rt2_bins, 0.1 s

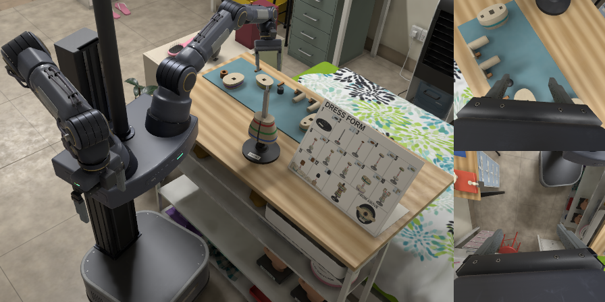R 323 -398 433, 0 0 -100, 0 100 0, 110. L 139 722 141, 35 -41 -84, -76 -65 -1, 80. Base. Camera 980 -887 1320, -40 62 -68, 83 56 3

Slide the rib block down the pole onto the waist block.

0 128 128 128 128 128 128 0 119 139 118 129 130 151 70 128 128 128
